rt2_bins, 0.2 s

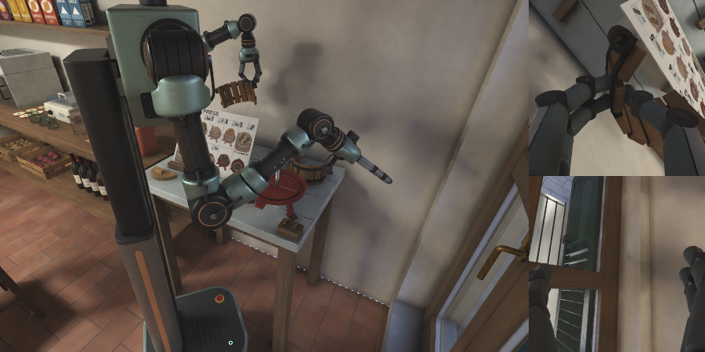R 554 -262 325, 78 -5 -62, 0 100 -8, 126, tips 0 -75 146, 12 74 147, -12 74 147. L 421 431 404, 5 -2 -100, -100 -5 -4, 4, tips 0 11 145, 12 -10 145, -12 -10 146. Base. Camera 33 -817 730, 29 79 -53, 94 -34 2

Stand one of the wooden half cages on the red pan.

0 128 128 128 128 128 128 0 128 128 128 128 128 128 128 128 128 122 125 131 126 130 131 255 128 128 128 128 127 129 128 128 128 128 128 128
